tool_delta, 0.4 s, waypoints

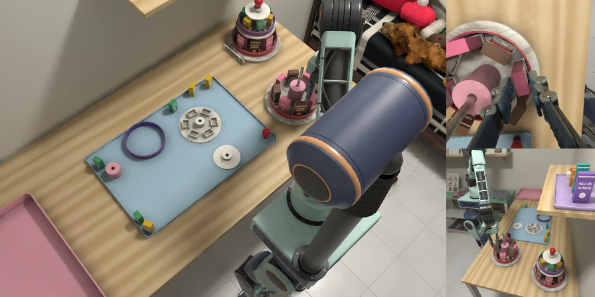R 351 1266 931, 1 100 1, 78 0 -63, 27. Base. Camera 1374, 2 87 49, 100 -2 0

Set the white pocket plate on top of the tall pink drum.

R478490444499500502500
